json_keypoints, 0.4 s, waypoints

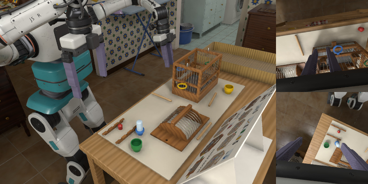R 419 -259 320, 0 0 -100, 0 100 0, 128. L 500 283 146, 22 -6 -97, 27 96 0, 28. Base. Camera 825 -725 670, -38 74 -55, 90 43 -5
{"right": {"points": [419.5, -259.5, 439.8, 419.5, -333.5, 319.8, 419.5, -185.5, 319.8]}, "left": {"points": [473.3, 290.5, 263.2, 506.7, 306.5, 146.5, 493.9, 259.9, 146.4]}, "base": [0.0, 0.0, 0.000]}

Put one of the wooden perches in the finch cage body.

{"right": {"points": [419.6, -259.8, 439.5, 419.6, -333.8, 319.5, 419.6, -185.8, 319.5]}, "left": {"points": [485.7, 164.2, 183.0, 492.1, 187.1, 62.9, 479.2, 140.4, 63.0]}}
